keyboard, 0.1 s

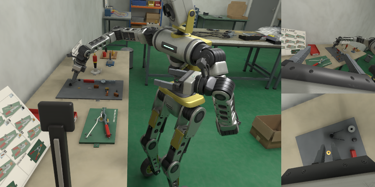R -408 583 1222, -40 92 1, 4 1 100, 20. L 108 302 689, -84 7 53, 53 -2 85, 110. Base. Camera 648, 3 48 88, 100 -6 0

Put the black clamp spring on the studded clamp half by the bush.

R> a4 f1 w5 k1 e2
